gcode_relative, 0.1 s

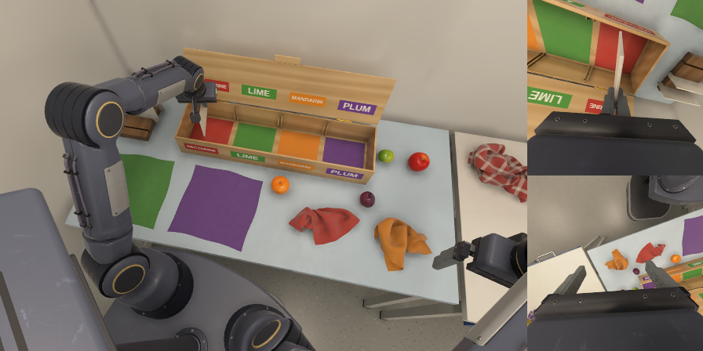R 305 -418 472, 0 0 -100, 0 100 0, 110. L 577 311 198, 31 15 -94, -45 89 0, 3. Base. Camera 92 -141 1003, 39 19 -90, 44 -90 0

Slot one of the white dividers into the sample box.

T2 G91 G1 X4.2 Y-10.9 Z-2.2 A0.0 B-0.2 C-1.8 S0.0
